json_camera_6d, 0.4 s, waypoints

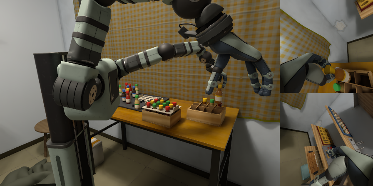R 197 -7 342, 4 96 27, 99 -1 -11, 81, tips 13 -10 103, 18 89 104, 3 90 105, -11 90 102. L 483 -42 990, 5 97 25, -99 8 -14, 20, tips 13 -23 104, 20 -56 105, 5 -56 105, -9 -35 47. Base. Camera 472, -4 -96 -27
{"right": {"position": [0.197, -0.007, 0.342], "rotation": [0.100, -0.269, 0.958, 0.994, -0.012, -0.107], "gripper": 0.081, "thumb": [0.013, -0.010, 0.103], "index": [0.018, 0.089, 0.104], "middle": [0.003, 0.090, 0.105], "ring": [-0.011, 0.090, 0.102]}, "left": {"position": [0.483, -0.042, 0.990], "rotation": [0.152, 0.242, -0.958, -0.987, 0.083, -0.136], "gripper": 0.020, "thumb": [0.013, -0.023, 0.104], "index": [0.020, -0.056, 0.105], "middle": [0.005, -0.056, 0.105], "ring": [-0.009, -0.035, 0.047]}, "base": [0.000, 0.000, 0.000]}

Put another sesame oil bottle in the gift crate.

{"right": {"position": [0.197, -0.007, 0.342], "rotation": [0.099, -0.269, 0.958, 0.994, -0.013, -0.107], "gripper": 0.081, "thumb": [0.013, -0.010, 0.103], "index": [0.018, 0.089, 0.104], "middle": [0.003, 0.090, 0.105], "ring": [-0.011, 0.090, 0.102]}, "left": {"position": [0.485, 0.012, 1.006], "rotation": [0.152, 0.242, -0.958, -0.987, 0.083, -0.136], "gripper": 0.005, "thumb": [0.014, -0.036, 0.101], "index": [0.019, -0.049, 0.104], "middle": [0.005, -0.050, 0.103], "ring": [-0.009, -0.035, 0.047]}, "base": [0.000, 0.000, 0.000]}
